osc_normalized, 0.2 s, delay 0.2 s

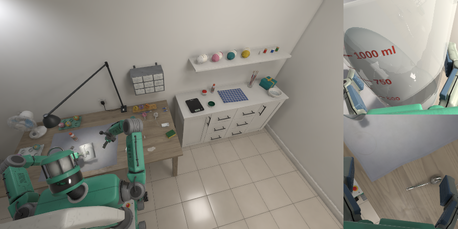R 528 -37 154, 20 37 -91, 77 -63 -9, 116. L 528 188 47, 24 -94 -26, -46 -34 82, 109. Base. Camera -252 -450 1316, 63 -13 -76, -22 -97 -1

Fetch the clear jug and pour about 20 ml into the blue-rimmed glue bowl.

[0.000, 0.000, 0.000, 0.000, 0.000, 0.000, -1.00, 0.006, 0.003, 0.015, -0.003, 0.021, 0.000, -0.55, 0.000, 0.000, 0.000]
